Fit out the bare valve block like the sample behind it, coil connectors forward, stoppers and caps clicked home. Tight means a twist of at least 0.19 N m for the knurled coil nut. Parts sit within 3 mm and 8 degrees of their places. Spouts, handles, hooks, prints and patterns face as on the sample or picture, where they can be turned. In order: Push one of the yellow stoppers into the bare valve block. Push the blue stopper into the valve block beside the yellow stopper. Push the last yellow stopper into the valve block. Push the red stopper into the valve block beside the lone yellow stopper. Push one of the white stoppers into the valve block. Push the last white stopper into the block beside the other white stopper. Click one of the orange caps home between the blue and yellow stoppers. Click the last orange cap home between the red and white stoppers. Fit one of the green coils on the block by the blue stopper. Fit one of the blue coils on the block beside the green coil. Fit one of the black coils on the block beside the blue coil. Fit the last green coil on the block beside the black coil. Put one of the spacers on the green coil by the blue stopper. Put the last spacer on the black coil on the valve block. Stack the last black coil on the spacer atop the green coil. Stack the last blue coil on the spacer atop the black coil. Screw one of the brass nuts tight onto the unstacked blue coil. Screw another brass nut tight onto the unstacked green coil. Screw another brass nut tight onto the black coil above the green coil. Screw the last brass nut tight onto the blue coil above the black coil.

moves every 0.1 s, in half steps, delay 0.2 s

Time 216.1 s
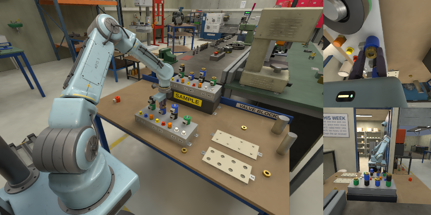C533 R505618430500600500574500567027e446520398

R506504482497614501500e461546526
R503504483497614501500
R500504484498614499500
R498504485498612499500
R495504485498610499500
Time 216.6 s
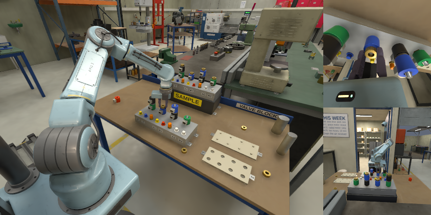C533 R506618427500600500595500468027e436531404

R497504489498576499500
R500504493500532500500
hold
hold
R500500500500500500500
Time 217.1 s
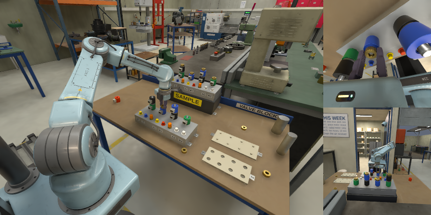C533 R505618425500600501555500416027e431537407

hold
hold
hold
R500500500500500500500
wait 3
R500500500500498500510
R500500500500498500508
hold
